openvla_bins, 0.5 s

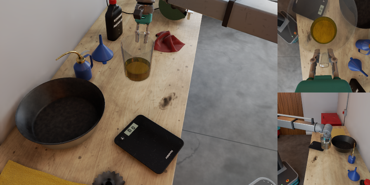R 11 -201 911, -9 91 41, -97 -16 15, 20. Camera 792, 1 -69 -72

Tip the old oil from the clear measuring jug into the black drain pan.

39 153 107 138 143 140 0
